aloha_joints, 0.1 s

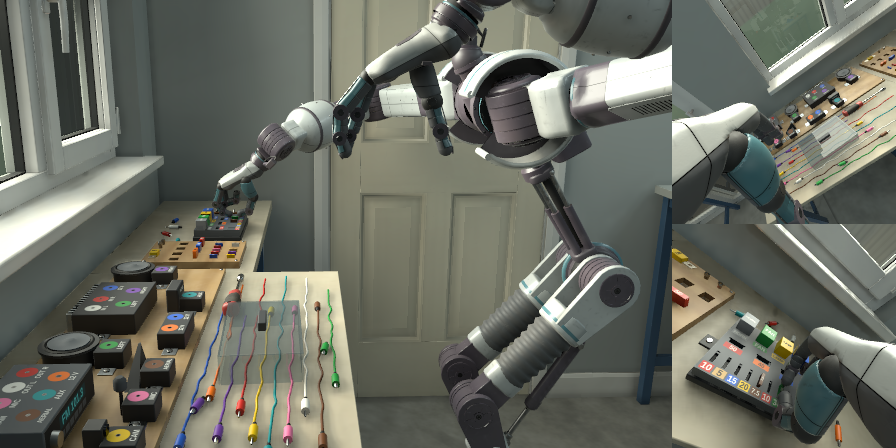R joints 113 64 -97 114 42 -62 65, 742 -318 41, 4 -9 -99, 100 -3 5, 3, tips 24 41 134, 28 72 136, 9 56 79. L joints 102 131 -53 128 112 -63 3, 362 582 369, 0 0 -100, -100 0 0, 119, tips 22 14 152, 30 -130 154, 6 -130 154. Torso joints 389. Base. Camera 445 1503 487, 0 -97 -25, -100 0 0
[1.776, 2.285, -0.928, 2.228, 1.956, -1.092, 0.049, 1.00, 0.022, 0.014, 0.152, 0.030, -0.130, 0.154, 0.006, -0.130, 0.154, 1.969, 1.124, -1.696, 1.994, 0.733, -1.075, 1.136, 0.03, 0.024, 0.041, 0.134, 0.028, 0.072, 0.136, 0.009, 0.056, 0.079, 0.389, 0.000, 0.000, 0.000]

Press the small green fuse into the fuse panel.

[1.776, 2.285, -0.928, 2.228, 1.956, -1.091, 0.049, 1.00, 0.022, 0.014, 0.152, 0.030, -0.130, 0.154, 0.006, -0.130, 0.154, 1.971, 1.124, -1.694, 1.993, 0.736, -1.076, 1.132, 0.00, 0.024, 0.045, 0.132, 0.028, 0.068, 0.134, 0.009, 0.056, 0.079, 0.389, 0.000, 0.000, 0.000]
